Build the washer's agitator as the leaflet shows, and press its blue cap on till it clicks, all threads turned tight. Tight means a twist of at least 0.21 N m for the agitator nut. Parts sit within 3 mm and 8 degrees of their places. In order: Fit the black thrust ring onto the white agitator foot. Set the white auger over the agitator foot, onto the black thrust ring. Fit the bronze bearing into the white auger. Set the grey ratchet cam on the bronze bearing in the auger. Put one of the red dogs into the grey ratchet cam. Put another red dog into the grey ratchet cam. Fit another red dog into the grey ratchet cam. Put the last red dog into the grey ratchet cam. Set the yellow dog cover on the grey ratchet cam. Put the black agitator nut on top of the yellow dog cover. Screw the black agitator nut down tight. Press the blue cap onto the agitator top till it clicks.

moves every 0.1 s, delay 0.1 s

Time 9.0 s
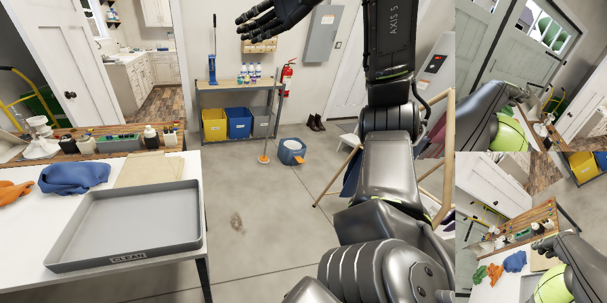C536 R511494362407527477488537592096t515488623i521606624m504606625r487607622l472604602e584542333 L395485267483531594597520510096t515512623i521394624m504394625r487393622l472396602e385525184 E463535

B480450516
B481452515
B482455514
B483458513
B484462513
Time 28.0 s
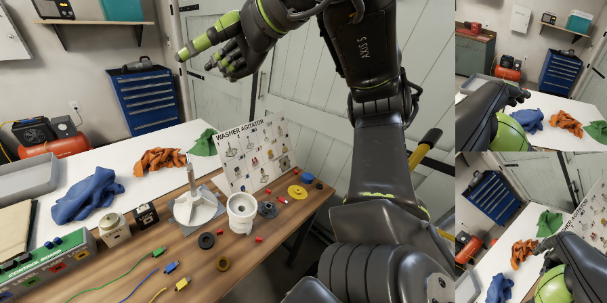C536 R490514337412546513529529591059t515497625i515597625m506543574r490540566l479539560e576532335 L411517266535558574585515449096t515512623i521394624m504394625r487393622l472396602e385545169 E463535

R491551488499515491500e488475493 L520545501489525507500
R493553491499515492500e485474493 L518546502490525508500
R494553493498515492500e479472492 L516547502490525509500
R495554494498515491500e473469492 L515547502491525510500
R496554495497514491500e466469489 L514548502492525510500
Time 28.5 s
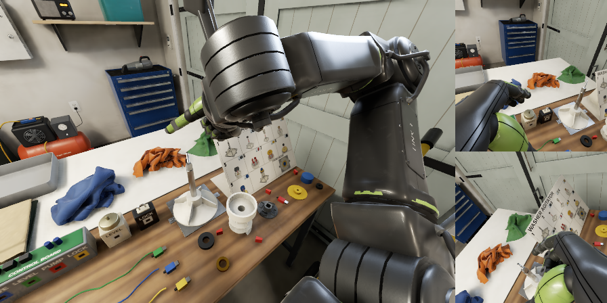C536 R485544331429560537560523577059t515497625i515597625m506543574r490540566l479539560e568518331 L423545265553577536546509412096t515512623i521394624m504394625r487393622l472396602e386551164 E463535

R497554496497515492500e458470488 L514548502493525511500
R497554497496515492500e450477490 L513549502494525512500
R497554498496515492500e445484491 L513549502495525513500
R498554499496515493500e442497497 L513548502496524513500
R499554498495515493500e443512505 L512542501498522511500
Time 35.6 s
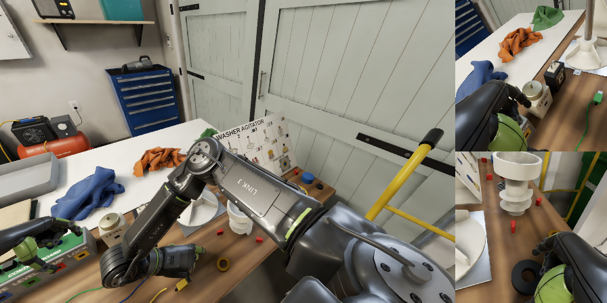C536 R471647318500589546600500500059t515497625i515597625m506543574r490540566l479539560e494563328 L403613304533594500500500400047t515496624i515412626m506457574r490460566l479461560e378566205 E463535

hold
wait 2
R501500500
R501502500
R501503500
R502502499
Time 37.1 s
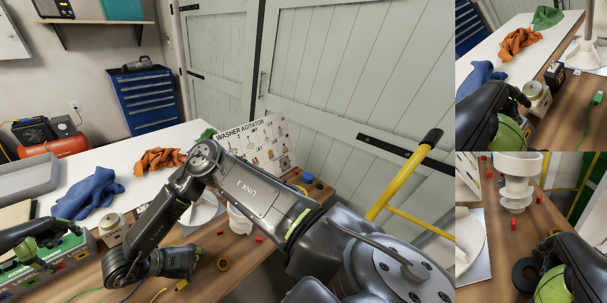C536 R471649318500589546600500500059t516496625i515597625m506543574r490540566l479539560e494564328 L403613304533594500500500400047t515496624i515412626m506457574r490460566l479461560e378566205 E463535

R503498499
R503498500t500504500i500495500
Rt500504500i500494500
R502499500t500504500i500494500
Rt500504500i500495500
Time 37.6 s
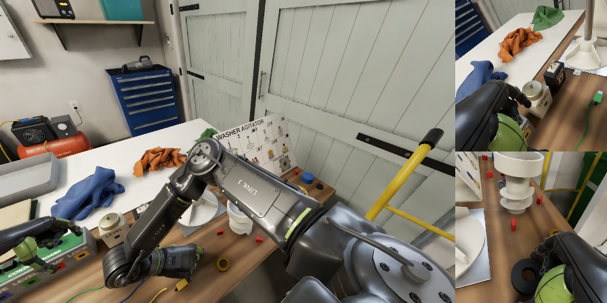C536 R472648318499589545600500501048t515503625i515587625m506543574r490540566l479539560e495564329 L403613304533594500500500400047t515496624i515412626m506457574r490460566l479461560e378566205 E463535

Rt500504500i500495500
Rt500504500i500495500
Rt500504500i500495500
Rt500504500i500495500
Ri500495500
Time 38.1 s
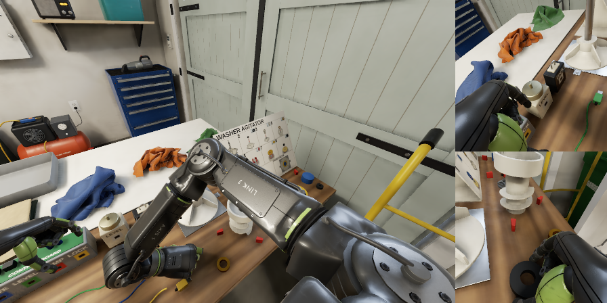C536 R472648318499589545600500501039t515508625i515580625m506543574r490540566l479539560e495564329 L403613304533594500500500400047t515496624i515412626m506457574r490460566l479461560e378566205 E463535

Rt500504500i500495500
Rt499500500i500499500
Rt500509499i500492499m500500498r500500498l500500499
Rt501517498i502484497m500500497r500500497l500500497
Rt501522497i502479495m500500497r500500497l501500497
Rm500500497r500500497
Rt501523497i502477495m500500497r500500497l501501498
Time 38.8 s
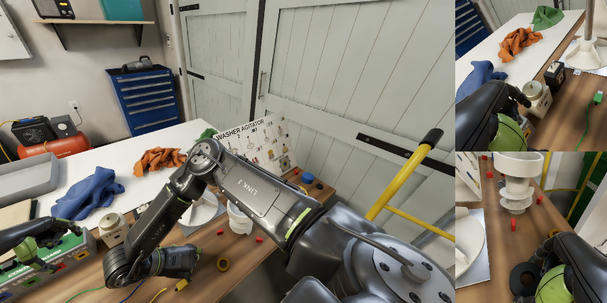C536 R472648318499589545600500501033t515512624i515575625m506544571r490540563l479539557e495564329 L403613304533594500500500400047t515496624i515412626m506457574r490460566l479461560e378566205 E463535

Rm500500497r500500497l500500498
Rt501523496i503478495m500500497r500500497l500500498
R501495500m500500497r500500497l500500498
R501489500500499500500
R501479500500497500500m500500497r500501498l500501498
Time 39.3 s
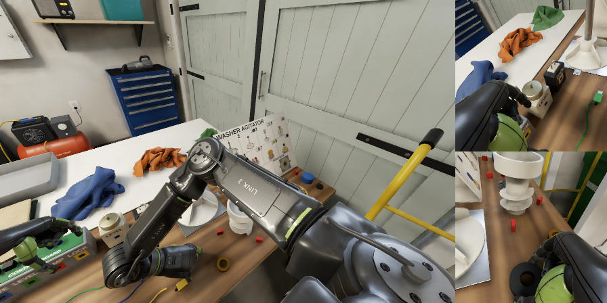C536 R472648318500589545600500501033t515512624i515575625m506544567r491540559l479540554e495563329 L403613304533594500500500400047t515496624i515412626m506457574r490460566l479461560e378566205 E463535

R502469500500493500500
R502458500500489500500
R502450500500486500500m500501498r499501499l500501499
R503446500500484500500
R503445500500482500500
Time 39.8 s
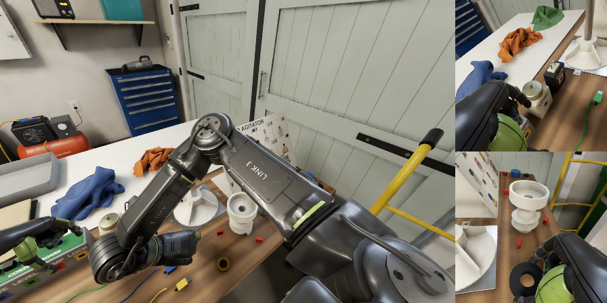C536 R472627318491590544598500519033t515512624i515575625m506544563r490541557l478541552e498550331 L404613304533594500500500400047t515496624i515412626m506457574r490460566l479461560e378566205 E463535

R502445500500481500500r500501499l500500499e516449495
R502445501500481500500e519446491
R503445502501482499500e525450492
R503445504501482500500e531451489
R502448509500481500500e538450486
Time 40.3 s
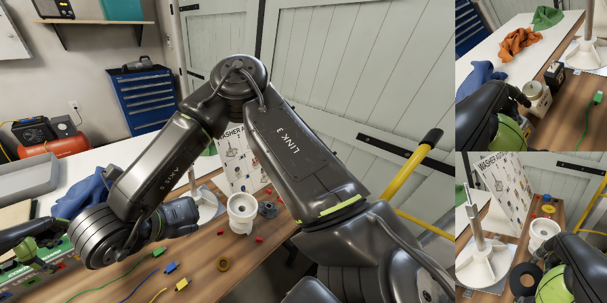C536 R472598319477589538586500552033t515512624i515575625m506545562r490542556l478542551e509524329 L403613304533594500500500400047t515496624i515412626m506457574r490460566l479461560e378566205 E463535

R502450515500481500500e545459488
R502457523500482500500e550477499
R502466532500482500500
R501477542500481500500
R501487550500481500500
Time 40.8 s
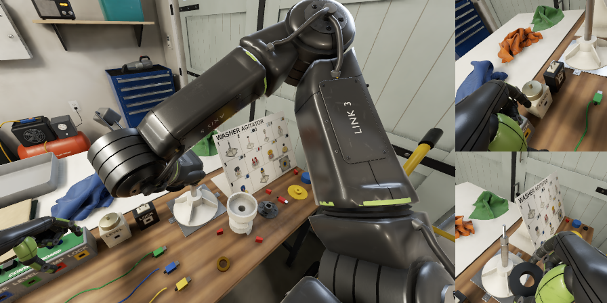C536 R471575330465589528563501578033t515512624i515575625m506545562r490542556l478542551e533507327 L403613305533594500500500400047t515496624i515412626m506457574r490460566l479461560e378566205 E463535

R501495553500481500500
R501500554501481500500
R500503549501483500500
R500505542501486500500
R500505531501489500500
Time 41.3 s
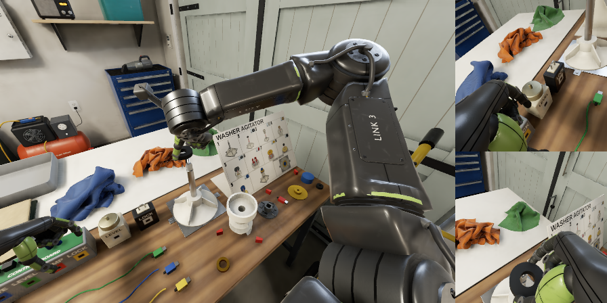C536 R470574357458589514534501594033t515512624i515575625m506545562r490542556l478542551e556518334 L403613304533594500500500400047t515496624i515412626m506457574r490460566l479461560e378566204 E463535

R500505520500493500500
R500504510500497500500
hold
R500500499501500501500
hold
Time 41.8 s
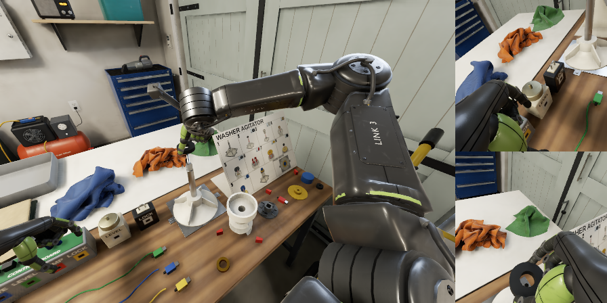C536 R470576365457590511525501597033t515512624i515575625m506545562r490542556l478542551e561524336 L403613304533594500500500400047t515496624i515412626m506457574r490460566l479461560e378566204 E463535

R501499499
hold
R501500499
R500502499
R500508500
R500516500
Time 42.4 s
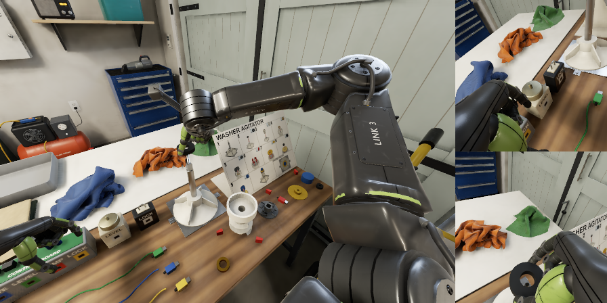C536 R470577365456589511525500597033t515512624i515575625m506545562r490542556l478542551e561524336 L403613304533594500500500400047t515496624i515412626m506457574r490460566l479461560e378566204 E463535

R500523500
R501528500
R501530500
R501530499
R501532499
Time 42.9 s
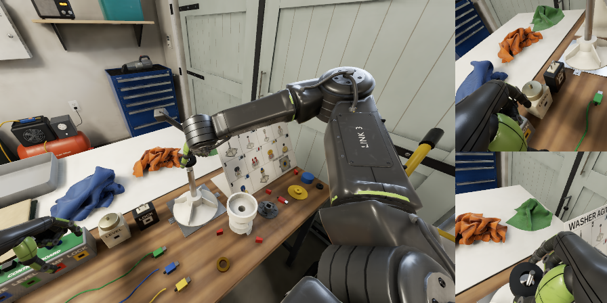C536 R470589365456589511525500597033t515512624i515575625m506545562r490542556l478542551e560530339 L403613304533594500500500400047t515496624i515412626m506457574r490460566l479461560e378566204 E463535

R501537500e490512506
R500548500e488523509
R500549501e490532510
R500549501500500500500e490531509
R500546501e489528507
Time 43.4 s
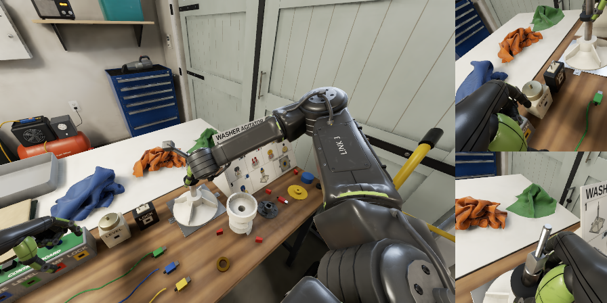C536 R470613365456589511525501597034t514511624i515574625m506545562r490542556l478542551e555540343 L403613305533594500500500400047t515496624i515412626m506457574r490460566l479461560e378566205 E463535

R500538500e490522505
R500529501e491516503
R500518501
R500509501t503524497r500501500
R500503501
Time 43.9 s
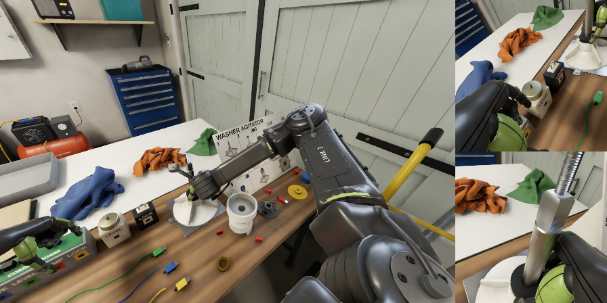C536 R470630365456589511525501597034t514511624i515574625m506545562r490542556l478542551e551550346 L403613305533594500500500400047t515496624i515412626m506457574r490460566l479461560e378566205 E463535

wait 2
R500500500t503524497i502482496
Rt502515500i501494499m500500506r500500501
Rt502494502i501520498m499507530r500497516l502497505
Rt501469495i503544490m498539550r497516548l502499531
Rt500455483i505549484m497576539r494561554l497530552
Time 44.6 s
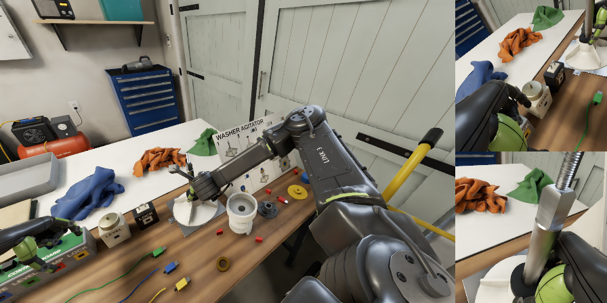C536 R470630365456589511525501597036t516510625i516578625m506544574r490541560l479540552e551551346 L403613305533594500500500400047t515496624i515412626m506457574r490460566l479461560e378566205 E463535

Rm497575514r496584529l490576534
Rt497482487m500551497r500567503l489582500
Rt499494494i501506496m501517494r502535489l495549481
Rt500498497m501506497r502513493l499516486
R501496499t501504503i500495505m501495506r501496505l503498502 L502499499
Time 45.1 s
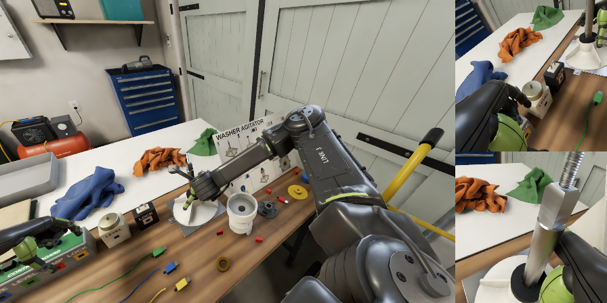C536 R470631365456589511525501597096t514464608i521627608m503627610r487625608l469619590e551551345 L403613304533594500500500400047t515496624i515412626m506457574r490460566l479461560e378566204 E463535

R501491498t500512509i500489510m500489510r500490509l503493507 L507499499
R501483498t500512509i500489509r500490508 L515500500
R501472499t500504503i500498501m500499500l501497503 L526502501
R501462499t500498499i500497501m500498501l500499501 L536504501
R501453499t500498498e511476495 L546505502
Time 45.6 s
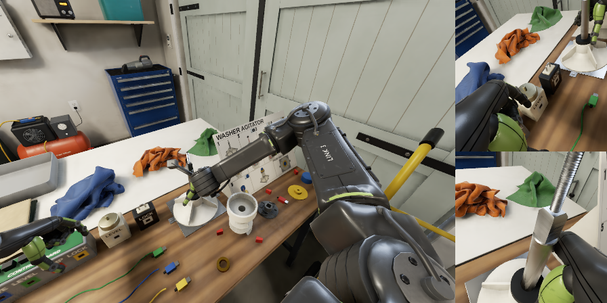C536 R470626365456589511525501597096t515475615i521618617m504618618r488619614l472615594e553548345 L407614305533594500500500400047t515496624i515412626m506457574r490460566l479461560e378566205 E463535

R500446499t500501500e510472493 L551505502
R500444500500501500500t500503502e509473492 L554506503
R501444500500502500500t501503502i500498501m500498501e507475491 L554506502
R502445500500505499500t500510505i500494503m500496501 L554506502
R503447501500509499500t500502501i500501500m500500499 L554506502
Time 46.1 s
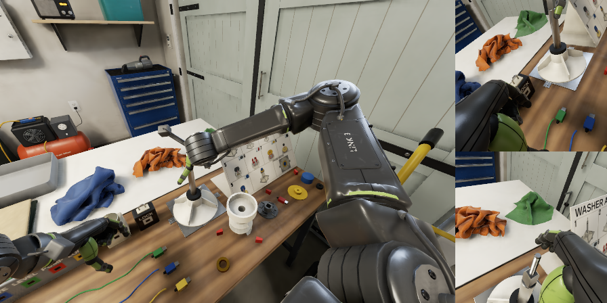C536 R470597365456589512527500596096t515476616i521616617m504617619r488618614l472614595e558535341 L435618306532595500499500400047t515496624i515412626m506457574r490460566l479461560e379568216 E463535

R507454503500513499500t500498499m500502499 L554506502500500499500
R513462505499516498500 L554506503e516513537
R521473504499517498500 L554507502e521515539
R528483502499518498500t500499500 L553509502e524517538
R534493497499519498500 L553511502e528519537
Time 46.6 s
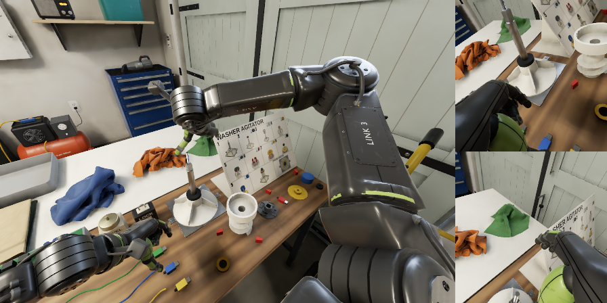C536 R476575367463590521549500587096t515477617i521617618m504617619r488618614l472614595e558525337 L464622308533594500499500400047t515496624i515411626m506457574r490460566l479461560e388576235 E463535

R536498490499519498500 L552512502e531519535
R535503484499519499500 L550516501e533521531
R533507480499519499500 L545520501e533522526
R530513477499519498500e502497498 L536522501e529521518
R527518476498519498500e498492496 L527521500e523518511
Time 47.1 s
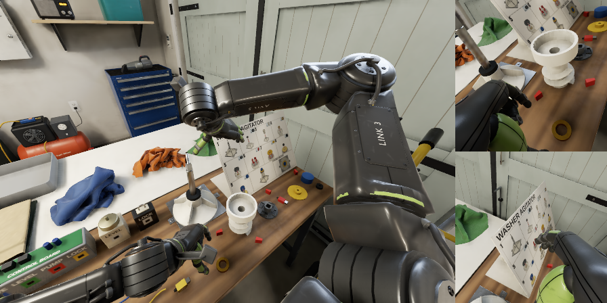C536 R494575363473592530576501565096t515477617i521617618m504617619r488618614l472614595e562524335 L491630309533595500499500400047t515496624i515411626m506457574r490460566l479461560e404586253 E463535

R522522476498519499500e494495499 L516517500
R519527476498520499500 L508513499
R517530478498520498500
R515532479498519499500
R513533480498518499500 L500499499
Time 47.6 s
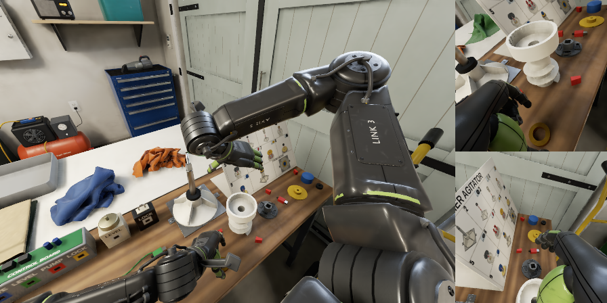C536 R507588351488593534594500533096t515477617i521617618m504617619r488618614l472614595e559524336 L499638310533595500499500400047t515496624i515411626m506457574r490460566l479461560e411593256 E463535

R512534482498518500500
R510532485498516500500e489513507
R507528488498512500500
R504520492499507500500
R502513495499504500500
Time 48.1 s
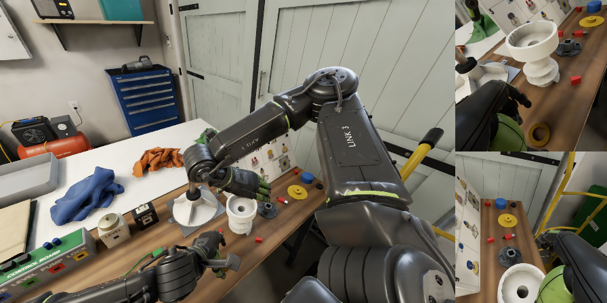C536 R514605343498594533600500504096t515477617i521617618m504617619r488618614l472614595e553530340 L499638310533595500499500400047t515496624i515411626m506457574r490460566l479461560e411593256 E463535

R501506498
hold
hold
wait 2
R499498498 L499499499
R498498498 L498500499
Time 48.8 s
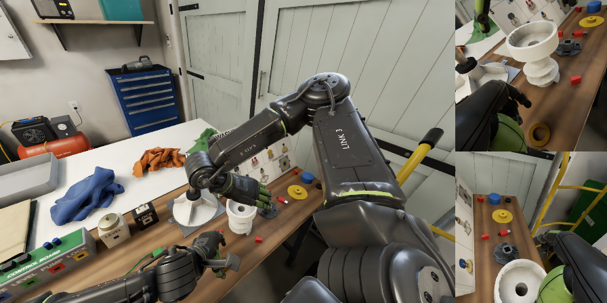C536 R514609342500595532600500501096t515477617i521617618m504617619r488618614l472614595e552533341 L499638310533595500499500400047t515496624i515411626m506457574r490460566l479461560e411593256 E463535

hold
L499499498
hold
hold
R500505499t500505502i500494503m500496503r500496503l500496504
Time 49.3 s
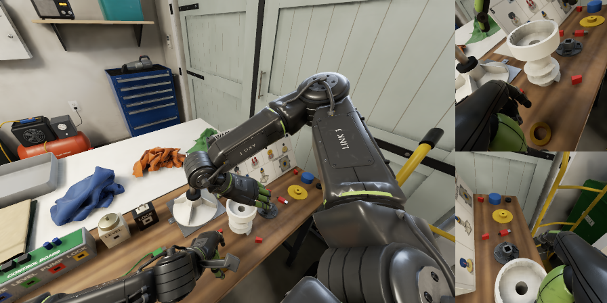C536 R514609342500595532600500501096t515477617i521617618m504617619r488618614l472614595e552533341 L499638310533595500499500400047t515496624i515411626m506457574r490460566l479461560e411593255 E463535

R500511499500501500500t500505503
R500517499i500495503m500495503r500495503l500496503
R500520499i500497502m500495503r500495503l500496503
R500518499i500497502m500495503r500495503l500496503
R500512499t500505503i500496503m500495503r500495503l500495503
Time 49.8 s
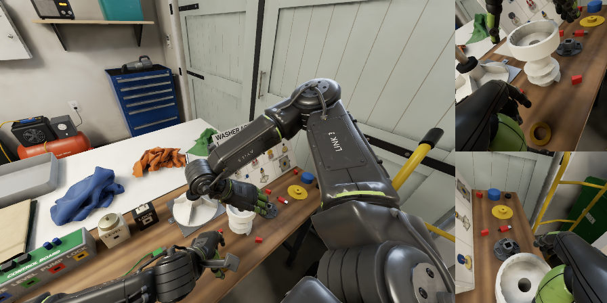C536 R514616342500595532600500500096t515481620i521611621m504611623r488612618l472609599e550536343 L499638310533595500499500400047t515496624i515411626m506457574r490460566l479461560e411593255 E463535

R500505499t500505503i500496503m500495502r500495502l500494504
R500501498t500506503i500495503m500494501r500495501l500496502
Rt500507502i500494502m500495500r500495500
Rt500502501i500498501m500496500r500495500l501496502
Rt500499500i500503499m500496500r500495500l500495503
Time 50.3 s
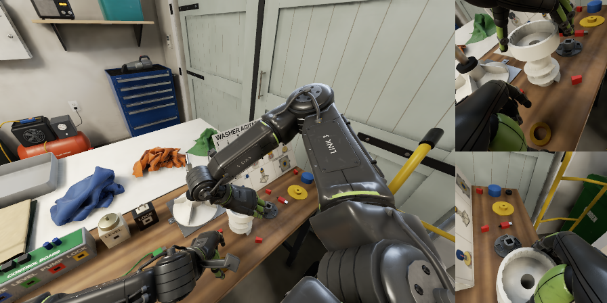C536 R514620342500595532600500500096t515488623i521604625m504603626r488604621l472600605e548538343 L499638310533595500499500400047t515496624i515411626m506457574r490460566l479461560e411593256 E463535

Rm500495500r500494500l500495502
Rr500494500l500496502
Rt500508502i500496501m500499500r500499500l500503499
Rt499520505i500491503m500497501
Rt500531505i500487503m500494500
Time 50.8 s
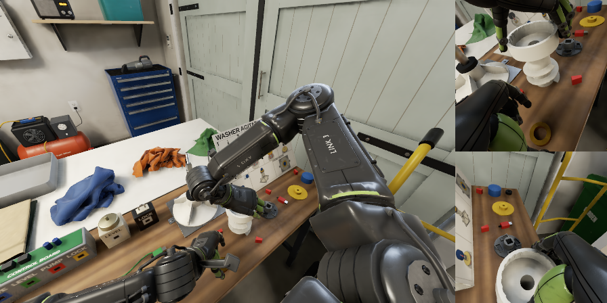C536 R514620342500595532600500500096t516487623i521604625m504599625r488597621l472596607e548538343 L499638310533595500499500400047t515496624i515411626m506457574r490460566l479461560e411593256 E463535

Rt500532504i499486503m500492500
Rt500532504i499483504m500488500r500494501l500499501
Rt499529503m501486500
R500498499501500500500t499528503i499481504
R499494499i499482504
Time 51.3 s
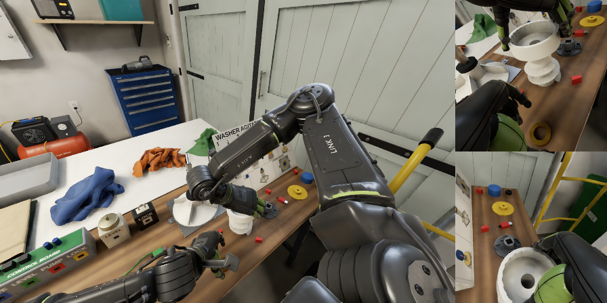C536 R514620342500595532600500500096t516491624i522603625m504600625r488597622l472596606e549538343 L499638310533595500499500400047t515496624i515411626m506457574r490460566l479461560e411593256 E463535

R499486499500498500500
R500473499500495500500
R501461498501492500500e515479492
R500452498501488500500e519475489
R500446498500485500500t499531504i498484503m501488500e523474486
